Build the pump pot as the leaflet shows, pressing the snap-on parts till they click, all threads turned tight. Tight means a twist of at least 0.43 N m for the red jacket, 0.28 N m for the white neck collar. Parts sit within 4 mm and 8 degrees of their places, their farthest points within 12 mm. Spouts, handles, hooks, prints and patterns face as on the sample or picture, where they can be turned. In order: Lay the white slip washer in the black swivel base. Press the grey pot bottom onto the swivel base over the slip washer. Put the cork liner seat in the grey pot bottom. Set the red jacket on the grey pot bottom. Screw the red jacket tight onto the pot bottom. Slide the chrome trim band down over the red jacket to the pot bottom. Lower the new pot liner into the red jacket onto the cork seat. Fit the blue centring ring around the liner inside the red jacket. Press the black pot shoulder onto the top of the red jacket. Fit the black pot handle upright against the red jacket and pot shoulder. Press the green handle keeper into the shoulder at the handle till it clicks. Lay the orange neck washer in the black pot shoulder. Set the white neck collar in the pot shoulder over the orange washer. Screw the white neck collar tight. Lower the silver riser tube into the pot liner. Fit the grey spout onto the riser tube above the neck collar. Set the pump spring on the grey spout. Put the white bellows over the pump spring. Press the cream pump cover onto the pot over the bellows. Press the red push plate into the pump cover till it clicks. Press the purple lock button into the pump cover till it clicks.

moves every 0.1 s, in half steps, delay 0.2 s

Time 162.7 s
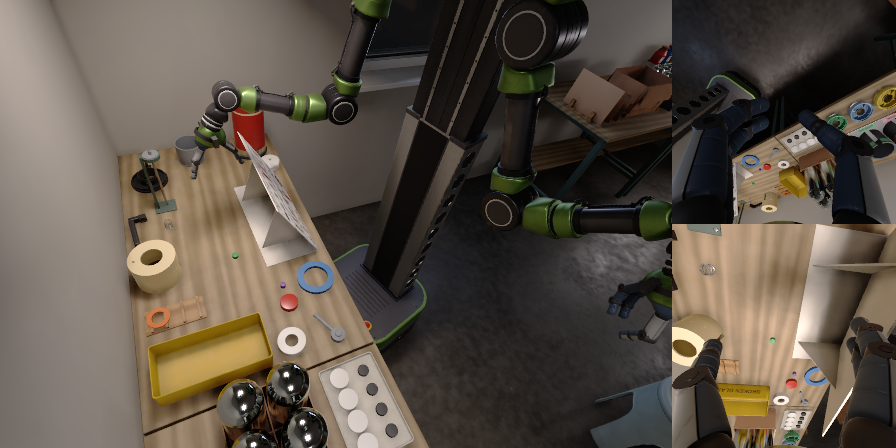C548 R425695472505600500578496563126t500421643i512578645m488578645e516649511 L657649332500600500474500403032t500525645i512476646m488476646e620644404

R578540385498466500500
R578540385498466500500
R578538385496466501500
R580536385496466501500
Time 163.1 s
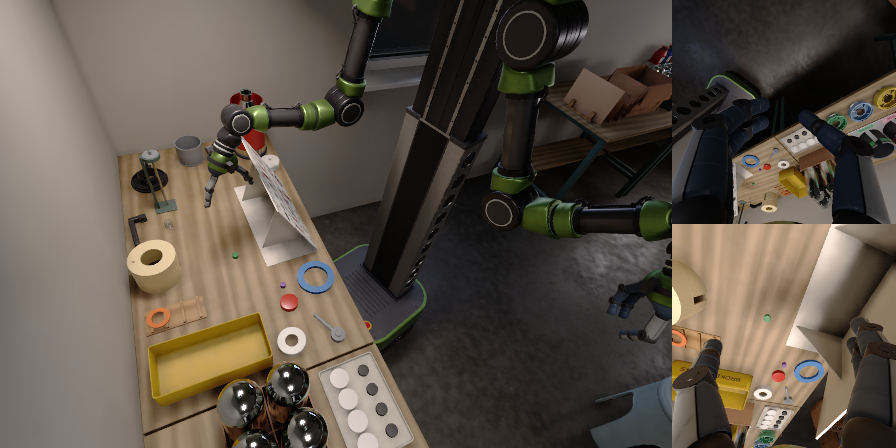C548 R437702453504600501564497577126t500421643i512578645m488578645e520649510 L657649332500600500474500403032t500525645i512476646m488476646e620644404

R582536387496466501500 L501498504
R585534388496466501500
R587534390496466503500
R592532395496466503500
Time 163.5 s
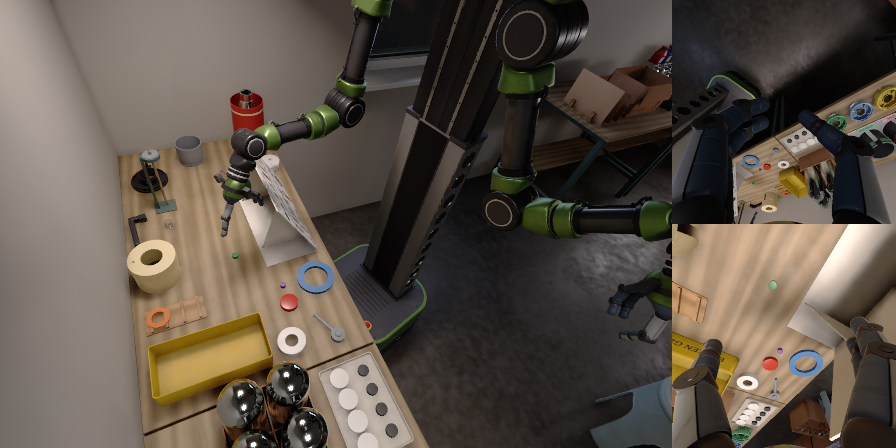C548 R448707436504600501550498587126t500421643i512578645m488578645e521649507 L657649332500600500474500403032t500525645i512476646m488476646e620644404

R601530404496466503500
R612528420496466503500
R624528444496466503500
R634530467498466500500
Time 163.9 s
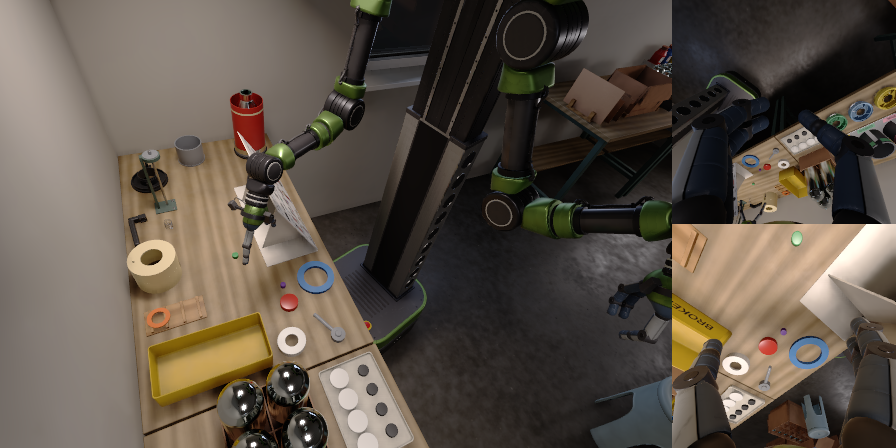C548 R465714416502600500530499595126t500421643i512578645m488578645e520649503 L657649332500600500474500403032t500525645i512476646m488476646e620644405

R639532495498468500500
R638534515498468500500
R627534533498470500500
R613530544500472500500
